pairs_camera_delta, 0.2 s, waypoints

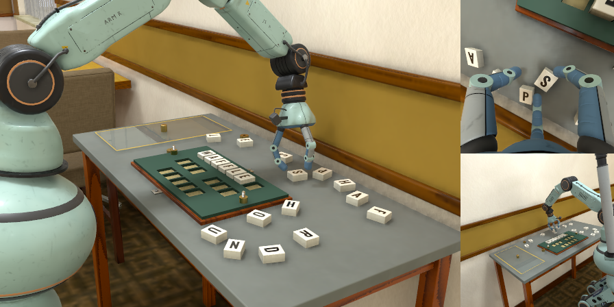R 171 25 1266, 10 99 6, -36 -2 93, 60, tips 0 -38 146, 33 19 147, -33 19 147. Base. Camera 498, 0 -94 -34

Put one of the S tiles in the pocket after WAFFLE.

position x=+1 y=+2 z=+0 rotation rx=+0.1 ry=+0.0 rz=-0.4 grip=+1 thumb thumb_x=+0 thumb_y=+0 thumb_z=+0 index index_x=+0 index_y=+0 index_z=+0 middle middle_x=+0 middle_y=+0 middle_z=+0 | base forward=+0 left=+0 turn_left=+0.0
